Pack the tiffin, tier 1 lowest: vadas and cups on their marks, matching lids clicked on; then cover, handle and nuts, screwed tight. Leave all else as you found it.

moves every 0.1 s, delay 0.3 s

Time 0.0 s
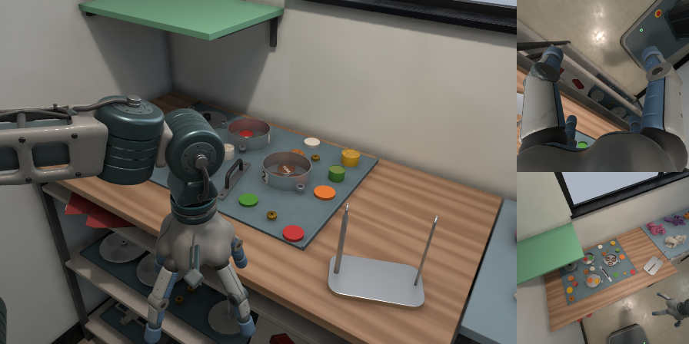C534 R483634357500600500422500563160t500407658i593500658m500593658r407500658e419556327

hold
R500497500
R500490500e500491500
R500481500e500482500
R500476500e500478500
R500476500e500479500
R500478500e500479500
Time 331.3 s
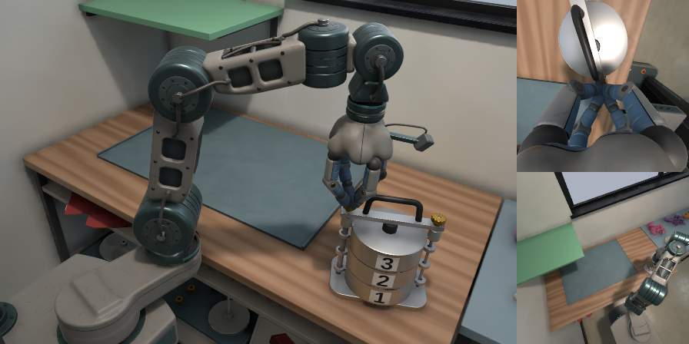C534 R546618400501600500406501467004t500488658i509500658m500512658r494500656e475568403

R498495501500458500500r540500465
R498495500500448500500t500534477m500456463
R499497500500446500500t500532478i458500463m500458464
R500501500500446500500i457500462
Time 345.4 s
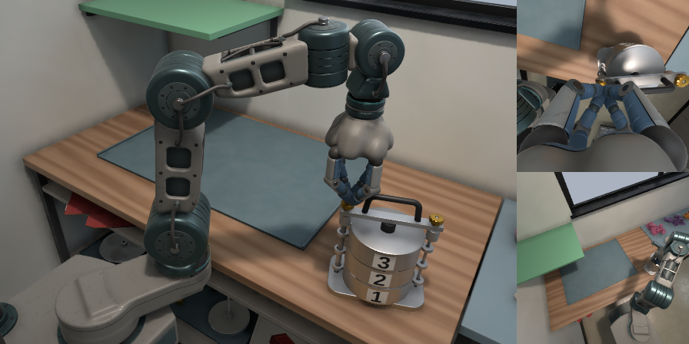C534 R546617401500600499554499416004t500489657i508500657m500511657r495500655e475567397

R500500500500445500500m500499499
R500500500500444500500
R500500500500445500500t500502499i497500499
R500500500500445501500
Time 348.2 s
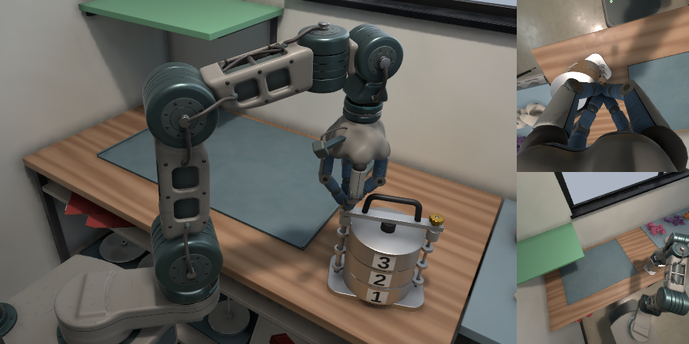C534 R545618401500600501514499599008t500486657i510500658m500513656r492500655e476567382

R503504499500557500500
R503504499500557500500i493500497m500498499
R503504498499557500500r500500499
R503504498499557500500
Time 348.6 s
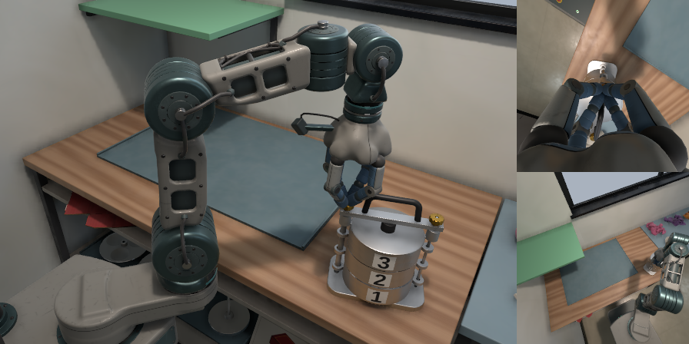C534 R545618401500600501582500557007t500486657i512500658m500513656r492500655e475567388

R503504498499557500500
R502504498500557500500
R501504497500557500500t500503499i493500497m500498499
R501503497500557500500t500508496i486500493m500490495r508500496
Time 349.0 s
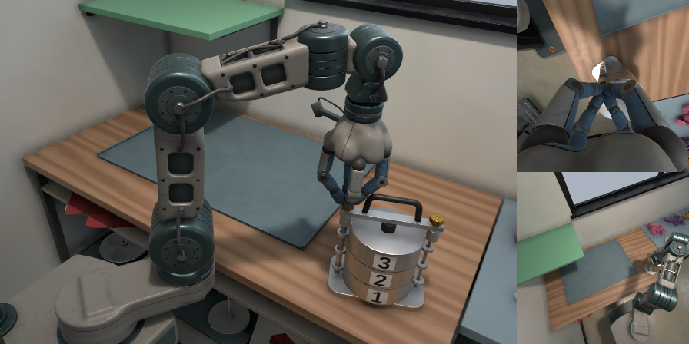C534 R545618401500600500599500489007t500487657i512500658m500513656r491500655e475567392

R500503497499557500500t500518490i472500482m500476485r522500486
R500503498499557501500t500519489i471500481m500475484r523500485
R499503498500557501500t500519489i472500481m500474483r523500485
R499503499500557500500i471500480m500473483r523500485
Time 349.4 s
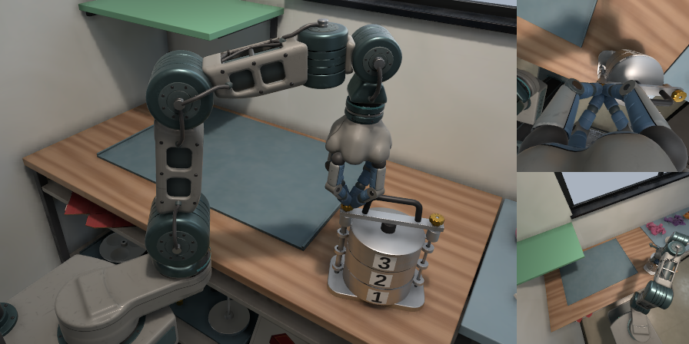C534 R546619401501600501552500415006t500487657i510500657m500512656r492500654e475567397

R499503499500557500500t500520488i470500479m500472482r524500484
R499503500500557501500t500521487i469500478m500470480r525500482
R499503501500557501500t500522487i469500477m500469479r526500481
R499503501500557501500t500523486i468500476m500468478r528500480
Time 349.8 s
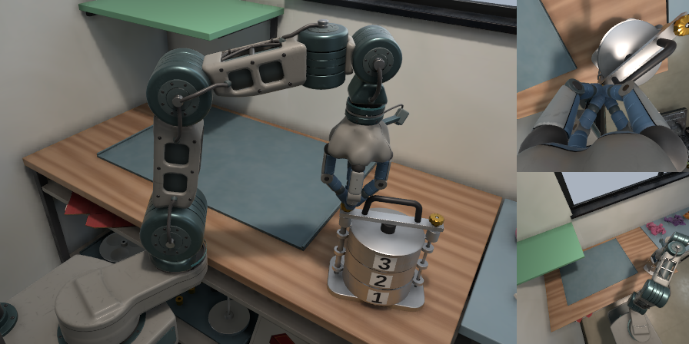C534 R546619400501600500473501404005t500488657i508500657m500512656r494500654e475567400

R499503502500553501500i467500475m500467477r528500479
R500503502500534501500t500524485i466500474m500466476r529500478
Rt500525484i465500472m500465474r530500477
R500503502500503500500i464500471m500464473r531500476
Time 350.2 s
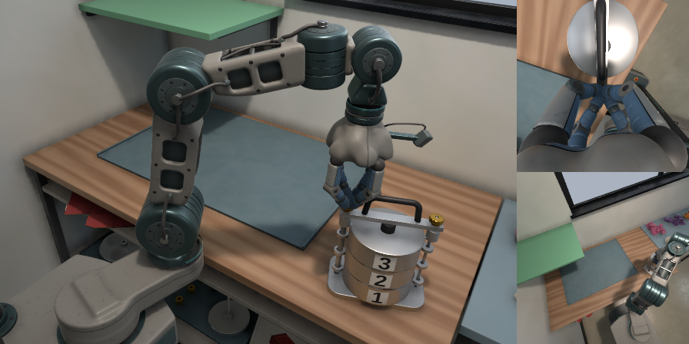C534 R546619400500600500411501454005t500488657i508500657m500512657r494500654e475568402

Rt500526483i463500470m500463472r532500475
R500502502t500526482i463500469m500462471r532500474
R501498502t500527482i462500468m500462470r533500473
R500494502500497500500t500528481i461500467m500461469r534500472
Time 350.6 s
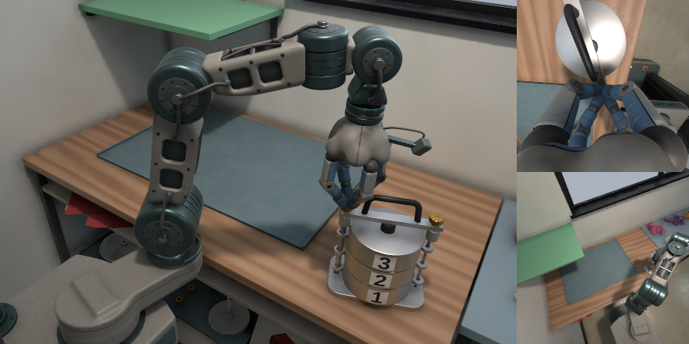C534 R545619400500600500404500473005t500488657i508500657m500512657r494500654e475568403

R500493502500478499500t500528480i460500465m500460467r535500470
R499495500500458500500t500528480
R500500499500448500500t500528480r535500469
R501501500500445500500
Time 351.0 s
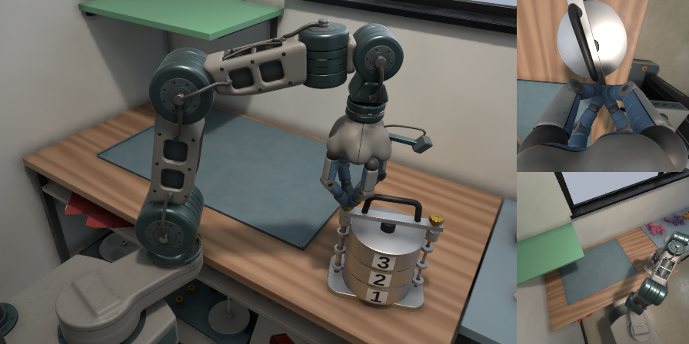C534 R546617401500600500406500467003t500489657i508500657m500511656r494500655e475568403

R500500500500445500500
R500500499500445500500
R500500500500445500500
R500500501500445500500
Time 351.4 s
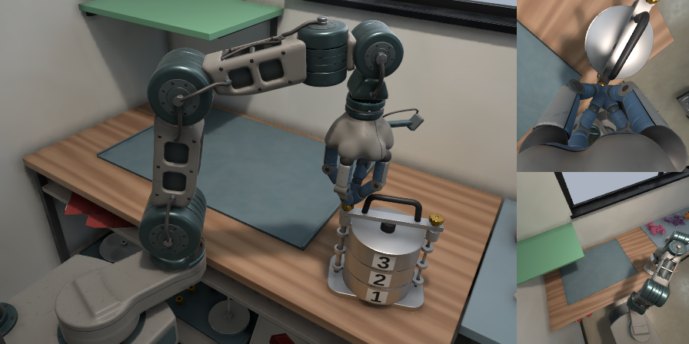C534 R546617401500600500455500411003t500489657i508500657m500511656r495500654e475568401

R500500500500446500500t500523485i467500473m500467475r529500477
R500500499500446500500t500517489i474500481m500475482r522500484
R500500500500445500500t500511493i482500488m500483489r514500491
R500500500500445500500t500505497i491500494m500492495r505500496
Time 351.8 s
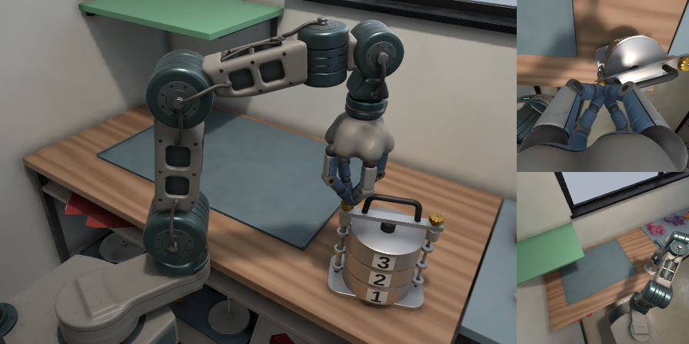C534 R546617401500600500524500403003t500489657i508500657m500511656r495500654e475567398

R500500500500445501500t500500499i498500498m500499499r498500500
R500500500499445501500m500499499
R500500500500446500500
R500500500500446500500t500502499
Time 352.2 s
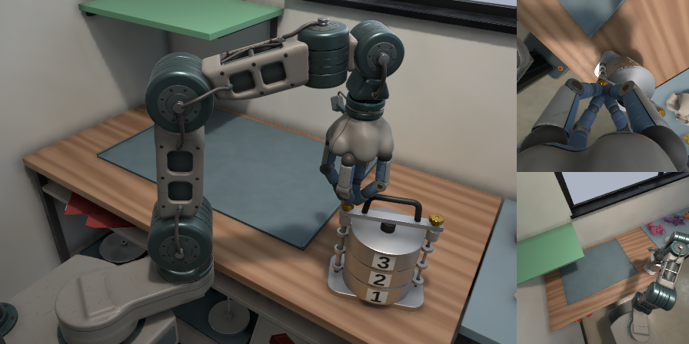C534 R546617400501600500591500459007t500487657i509500657m500513657r493500655e475567394

R500500500500445500500
R500500500500445500500
R500500500500446500500
R500500500500446500500m500497498
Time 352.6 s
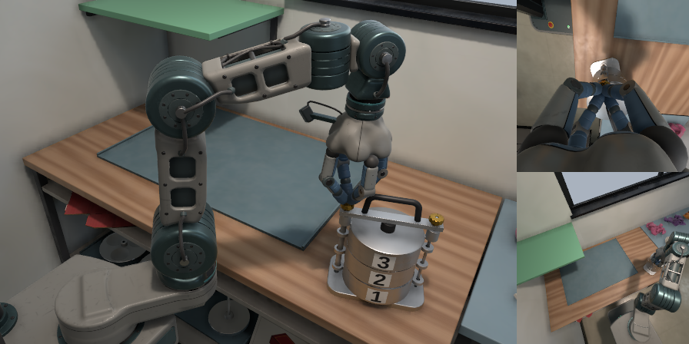C534 R546617400500600500593500538009t500486657i509500657m500514657r492500655e476567390

R500500500500445500500
R500500500500445500500
R500500500500445500500t500503499
R500500500500445500500i496500498m500496499
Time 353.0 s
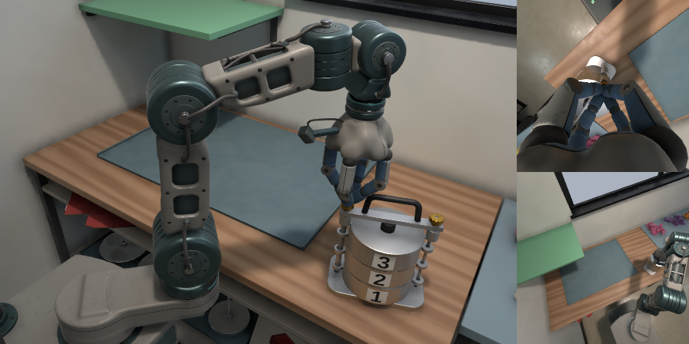C534 R546617401500600500537500593009t500486657i509500657m500514657r492500655e476567385

R500500500500446500500
R500500500500446500500
R500500500500445500500
R500500500500449500500r501500500
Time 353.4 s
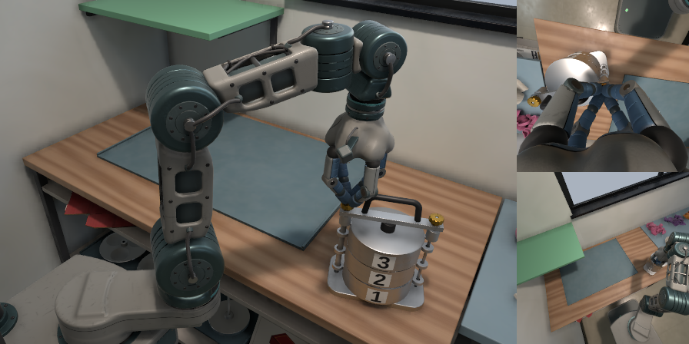C534 R546617401500600500457500590009t500486657i509500657m500514657r492500655e478567380

R500505500500468500500m500496498
R500509500500492500500
R500507500500521500500
R501505500500544500500t500503499i495500498
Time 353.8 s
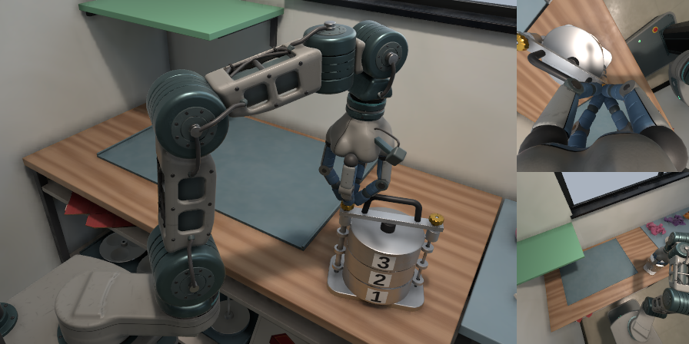C534 R546617401500600500407500537009t500486657i509500657m500514657r492500655e479567376

R501504501500554500500i496500498
R502504501499556500500
R502504500499557500500
R502504500499557499500
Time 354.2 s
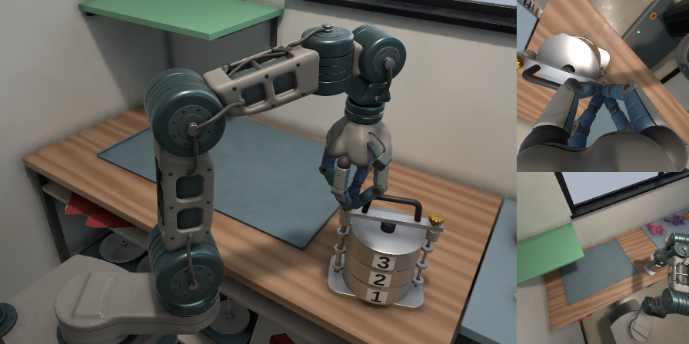C534 R545618401500600501427499568008t500486657i509500657m500513656r492500655e479567377

R502504500500557499500i495500498
R503504499500557500500
R503504499500557500500
R503504499499557500500
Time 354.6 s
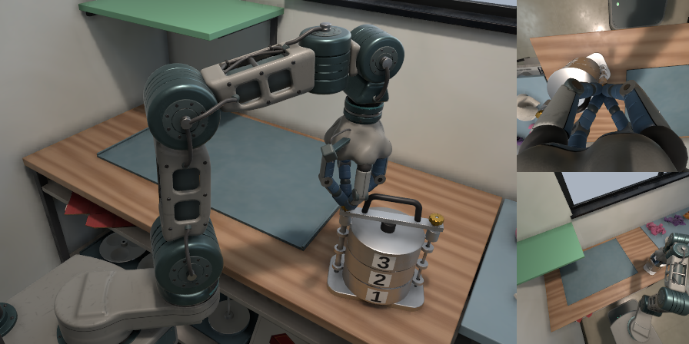C534 R545618401500600500489500599008t500486657i510500657m500513656r491500655e477567381

R503504499499557500500i493500497
R503504499499557500500m500498499
R503504499500557500500i492500497
R503504498500557499500
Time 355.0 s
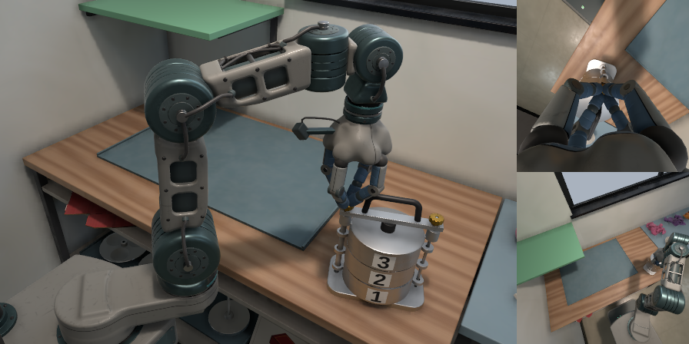C534 R545618401500600500572500569007t500486657i512500658m500513656r491500655e476567386

R503504498499557499500
R503504498499558500500r501500500
R502504499499557500500
R501504498500557500500
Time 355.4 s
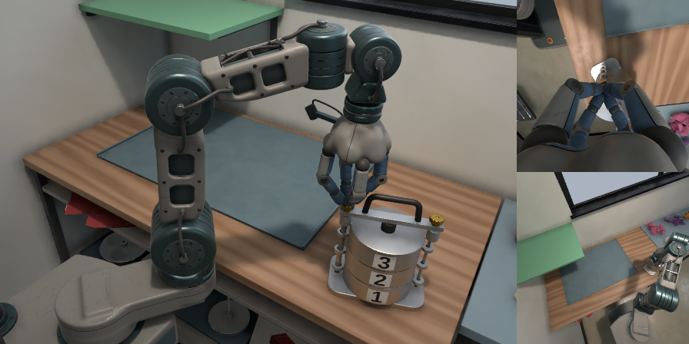C534 R545619401500600501600500495008t500486657i511500658m500513656r491500655e475567391

R500503497500557500500
R500504498500557501500r500500499
R500504498500557501500
R499503498499557501500
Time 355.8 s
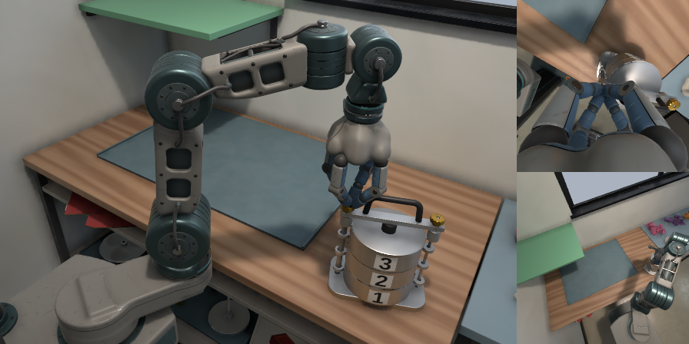C534 R546619401501600501564500423008t500486657i510500658m500514657r491500656e475567396

R499503498499557501500r501500500
R499503499500557501500t500503499m500497499
R498503499500557501500
R498503499500557501500
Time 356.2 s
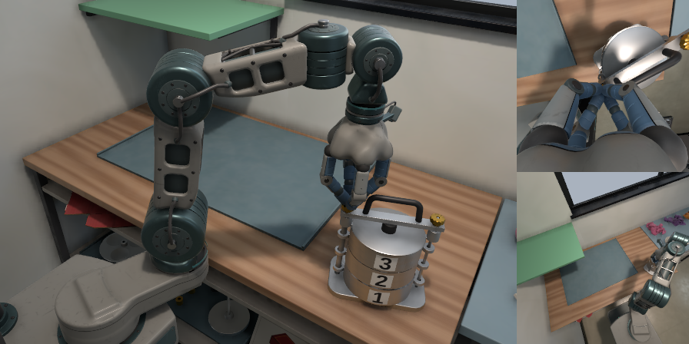C534 R546619401501600500488500401008t500487657i509500658m500514657r491500655e475567399

R498503500500557501500
R499503501500553501500
R499503501500534501500
Rm500496498
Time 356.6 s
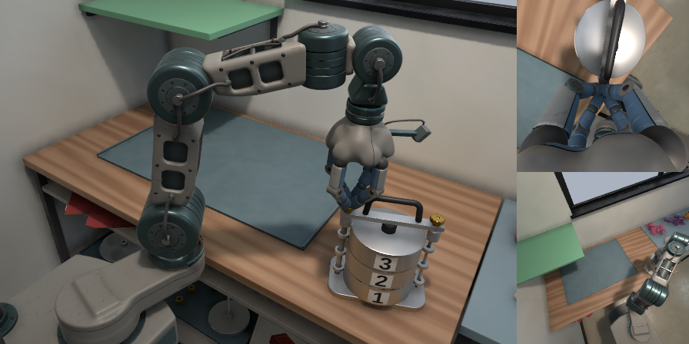C534 R546619400501600500419501441008t500487658i509500658m500514657r491500655e475568402

R499503501500503500500
Rt500504498
hold
hold
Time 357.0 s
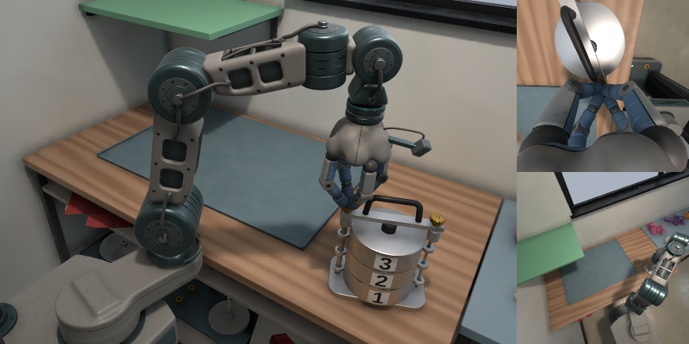C534 R546619400501600500403501477008t500487658i509500658m500514657r491500655e475568403

R499498502
R499494502500497501500
R499495501500478501500
R499498500500457500500
R500500499500447500500
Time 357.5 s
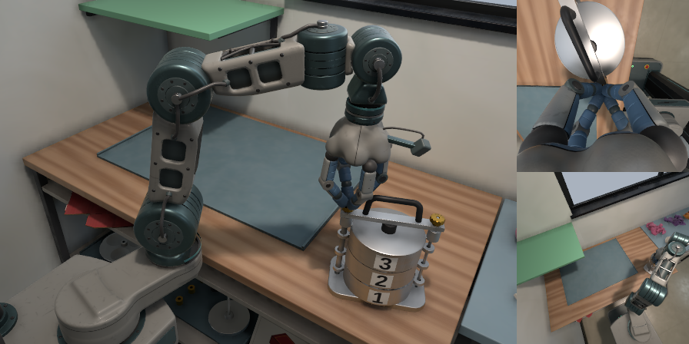C534 R546619400501600500403501478008t500487657i509500658m500514657r491500655e475568403

R500499500500445500500
R500500500500445500500m500496499
R500500500500445500500
R500500500500444500500
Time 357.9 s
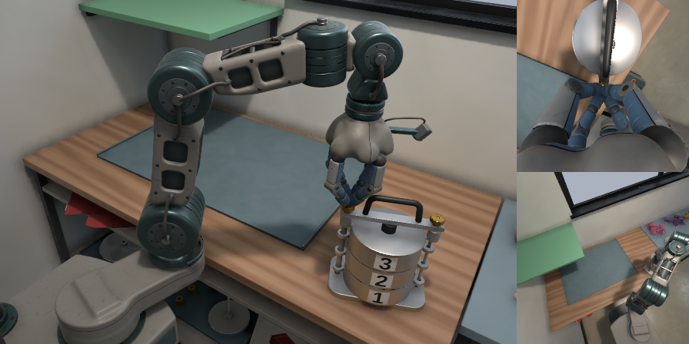C534 R545617401500600500420500440008t500487657i509500658m500514657r491500655e475568401

R500500500500444500500
R500500500500445500500
R500500500500445500500
R500500500500445500500m500495498
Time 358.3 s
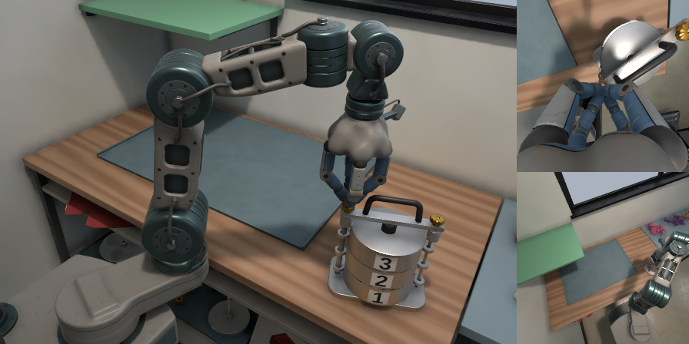C534 R545617401500600500500500400008t500487657i509500658m500514657r491500655e475567398

R500500500500445501500
R500500500500444501500
R501500500500444500500
R500500500500445500500
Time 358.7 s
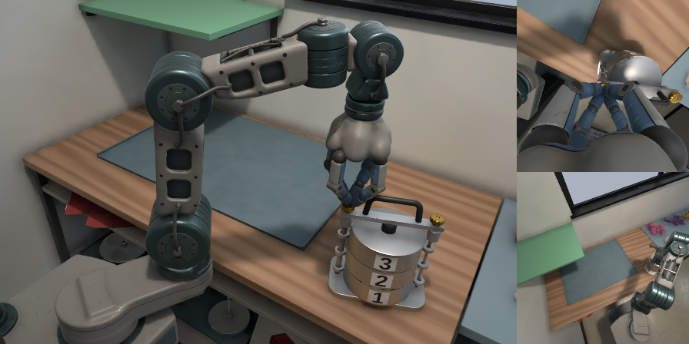C534 R545617401501600500573499431008t500487657i509500658m500513657r491500655e475567395

R500500500500445500500
R500500500500445500500
R500500500500445500500
R500500500500444500500
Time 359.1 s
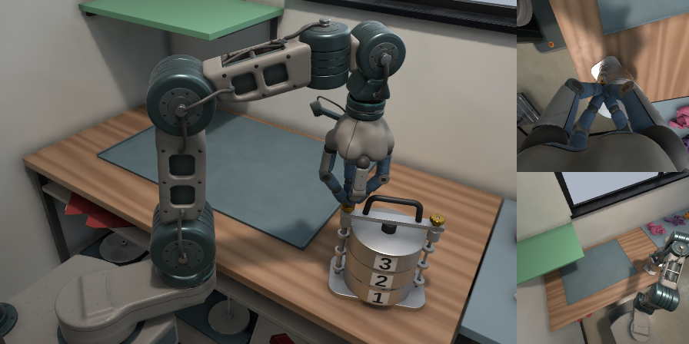C534 R546617401500600500600500507007t500487657i509500658m500513657r491500655e476567391

R500500500500444500500
R500500500500445500500
R500500500500445500500
R500500500500445500500
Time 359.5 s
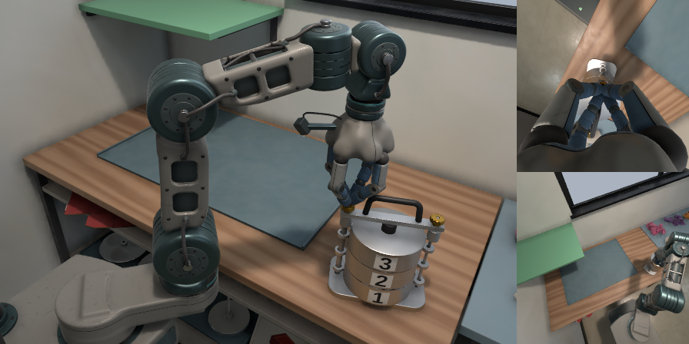C534 R546617401500600500563500578007t500487657i509500658m500513657r491500655e476567386

R500500499500445500500
R500500500500445500500
R500500500500445500500
R500500500500444500500
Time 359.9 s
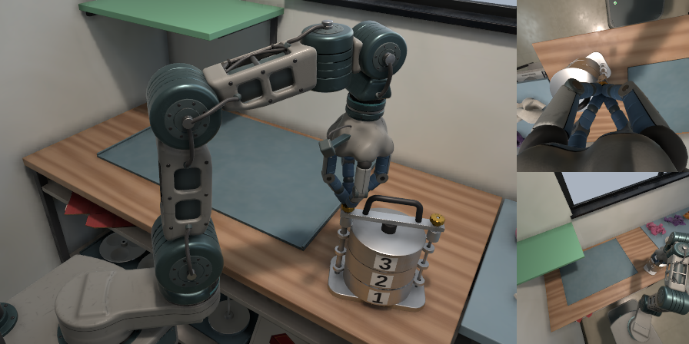C534 R546617401500600500497500600007t500487657i509500658m500513657r491500655e478567381

R500500500500448500500
R500504500500467500500
R500509500
R500510500
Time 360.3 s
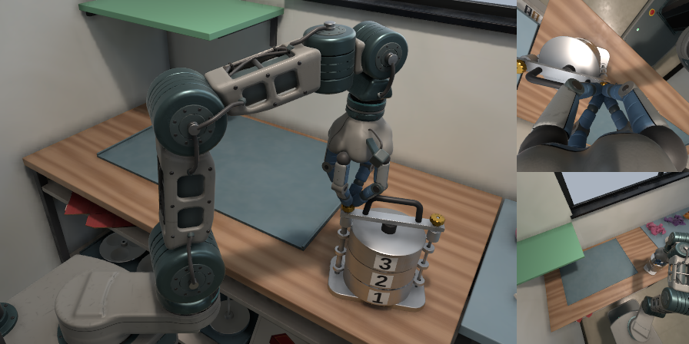C534 R546617401500600500418500558007t500487657i509500658m500513657r491500655e479567377

R500511500500504500500t500503499
R501511501500523500500
R501511502500544501500t500506497i492500496m500490495r506500497
R501511503500554501500t500504498i496500498m500494497r503500498
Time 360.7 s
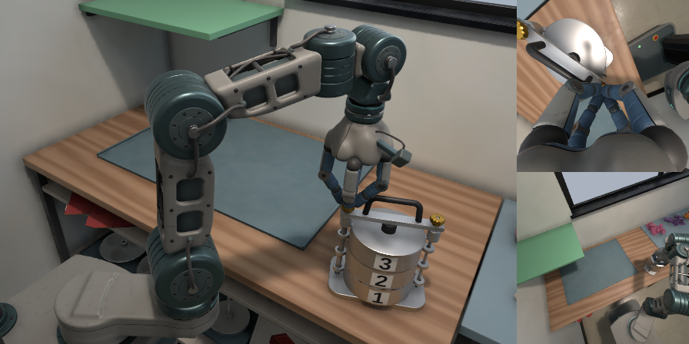C534 R545618400501600500405501531007t500487657i508500657m500513657r491500656e479567375

R502510502500556501500t500503499i498500500m500496498r502500500
R502510502499557500500t500507496i491500496m500489494r509500496
R502510502499557501500t500519489i475500484m500473482r524500484
R502510501499557501500t500528481i463500470m500460468r536500470
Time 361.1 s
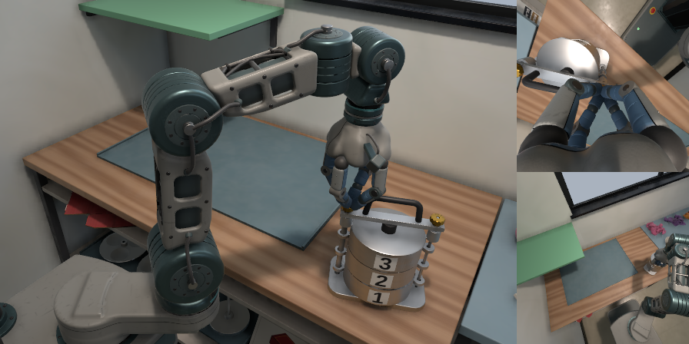C534 R545619400500600501433500574007t500487657i507500655m500513657r491500655e478567378

R502510501499557501500t500528480i462500468m500459466r537500468
R502509500499557501500
R502509500499557501500
R502509499498557501500
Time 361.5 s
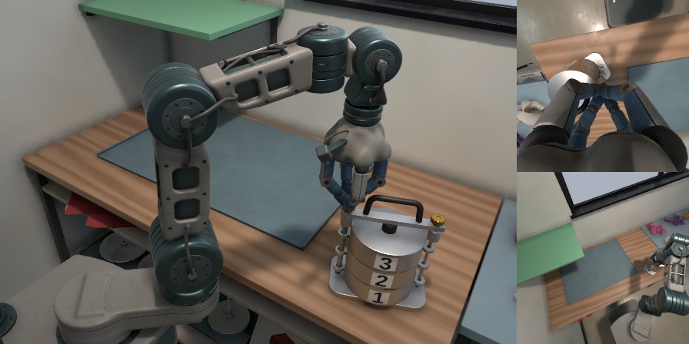C534 R545619401501600501498499600005t500488656i506500655m500513657r492500655e477567383

R502509498498557502500t500529480r537500469
R502509498498558502500
R502509497498558502500
R501509497498558502500
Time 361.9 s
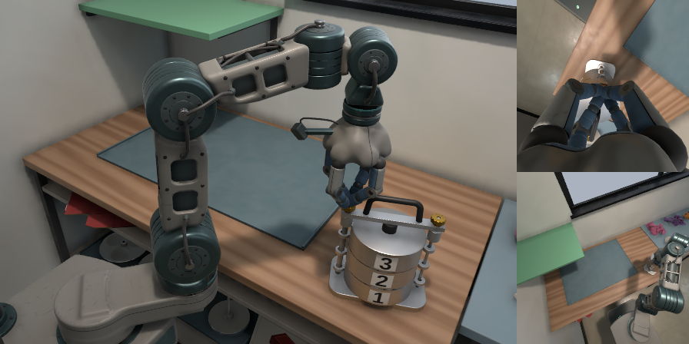C534 R545619401502600502578497563005t500489656i506500655m500512657r493500655e476567388

R501509497498557502500e495500512
R500509497498557502500e495500513
R499509496500561502500
R500509497501560503500
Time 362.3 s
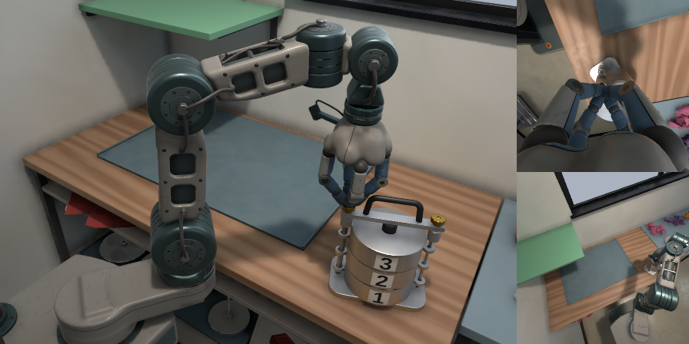C534 R546619401502600502599499486005t500489656i506500655m500512657r493500655e475567392

R499509498500558502500
R499509499500557502500
R499509499499557502500
R499509499499558502500e499501509
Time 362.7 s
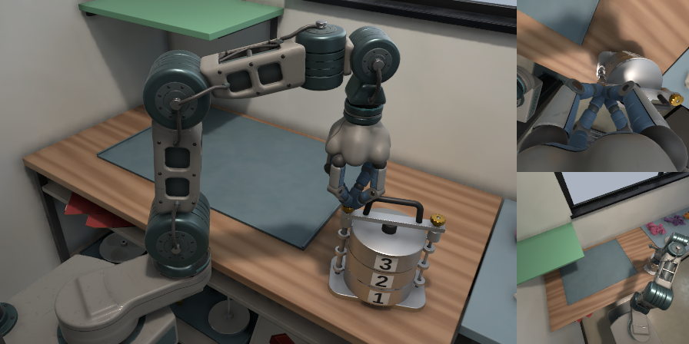C534 R546619401502600501557499418005t500488657i506500655m500512657r493500655e474567397

R499509500499558502500e498502511
R499509500500558501500
R499509500500557501500
R499509500500557501500
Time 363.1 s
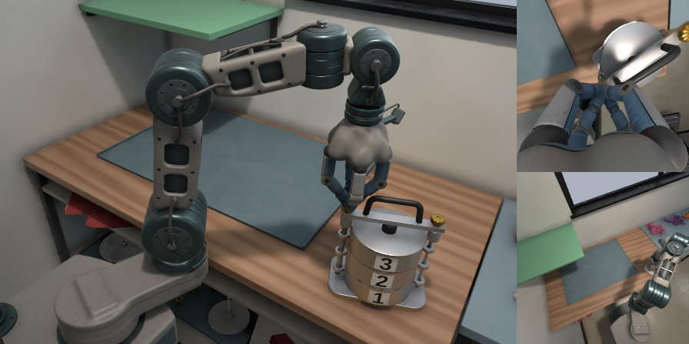C534 R546619400502600501490501401005t500488657i506500655m500512657r493500655e474567400

R499509501500554502500
R499509501500535502500
hold
R499509502499504501500
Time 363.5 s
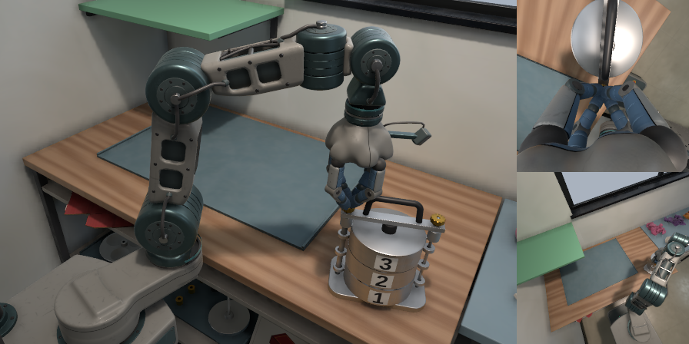C534 R546619400502600500420501440005t500488657i506500655m500512657r493500655e474568403

hold
hold
hold
R500501502t500529480m500460467r536500469
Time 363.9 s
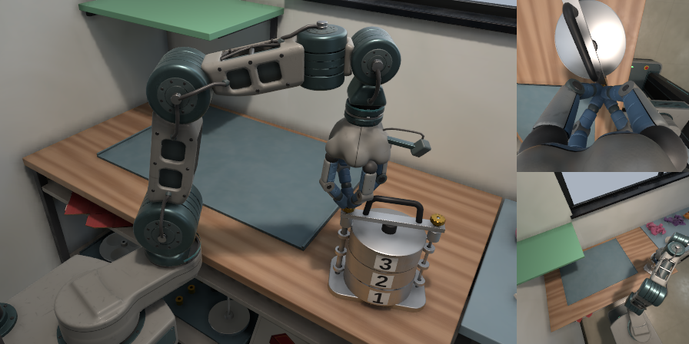C534 R546619400501600500403501475005t500488657i506500655m500512657r493500655e474568403

R501493502t500519487i474500480m500470478r525500480
R501486501t500501496i499500495m500494493r501500495
R500482500501498499500t500487501i518500502m500512500r483500502
R500490500501481500500t500486502i519500503m500514501r482500503
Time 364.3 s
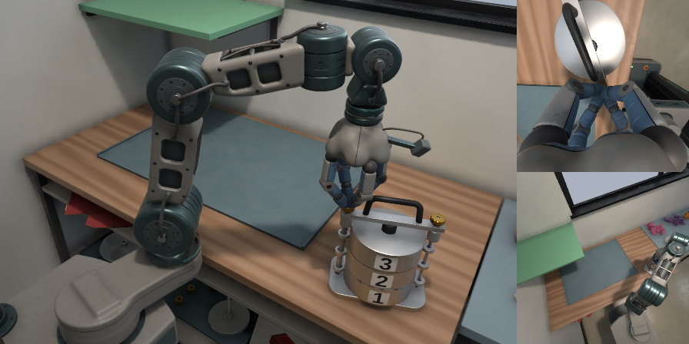C534 R546619400500600500403500476005t500488657i506500655m500512657r493500655e475568403

R500497500500463500500
R500500500500455500500
R500500500500453500500t500499500r497500501
R500500500500452500500
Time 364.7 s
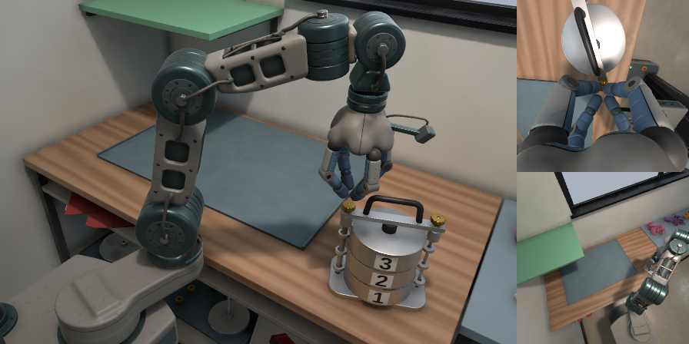C534 R546614401500600500406500465023t500478657i518500656m500520656r482500656e476568402

R500500500500452500500i501500500
R500501500500453500500e501500498
R500501500500453500500
R500500500500453500500
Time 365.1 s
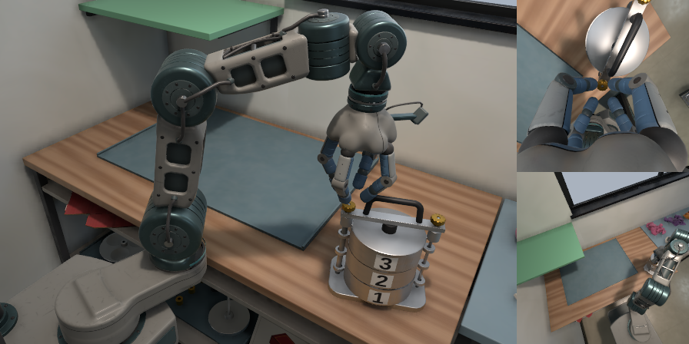C534 R546613401500600500450500414033t500474658i525500658m500526657r474500657e476568400

R500500499499453500500
R500500500499453500500
R500502500500456500500
R500510500500472501500
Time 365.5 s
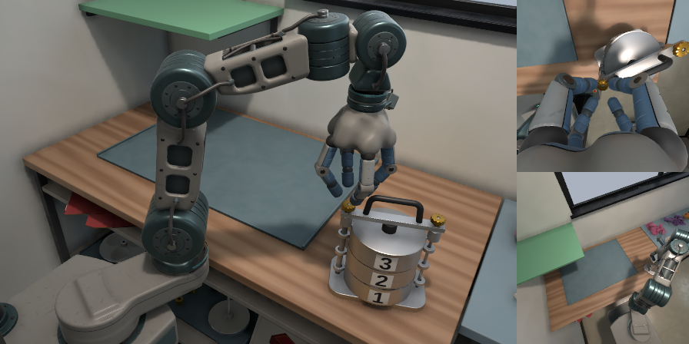C534 R546614401500600500517500401033t500474658i526500658m500526657r474500658e476568398

R500517500
R500519500500498500500
R500516500
R500509500
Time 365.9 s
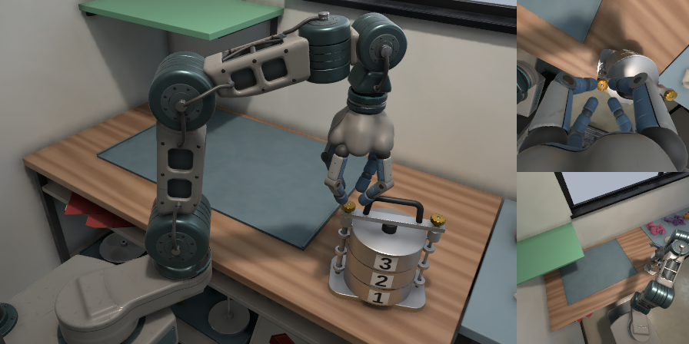C534 R546615400500600500569499427033t500474658i526500658m500526657r474500658e476568396

hold
R500501500
hold
hold
